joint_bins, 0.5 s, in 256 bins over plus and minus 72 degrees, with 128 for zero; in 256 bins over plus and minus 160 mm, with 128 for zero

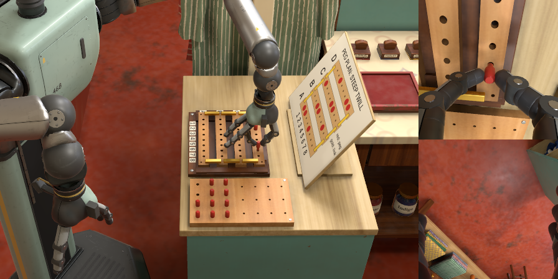R joints 158 60 -144 119 -85 29 45, 421 -382 282, 0 0 -100, 0 100 0, 126, tips 0 -75 145, 23 74 147, 0 74 147, -23 74 147. L joints 103 44 -123 93 -66 11 -14, 545 300 48, -4 -2 -100, 89 46 -4, 9, tips 0 15 145, 23 -93 136, 0 -11 147, -23 -94 136. Torso joints 777. Base. Camera 1007 -999 1300, -32 67 -67, 90 44 1

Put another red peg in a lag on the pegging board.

128 128 128 128 128 128 128 255 128 128 128 128 128 128 128 128 128 128 128 128 127 128 128 127 129 128 128 0 128 128 128 128 128 128 128 128 128 128 128 128 128 128 128 128
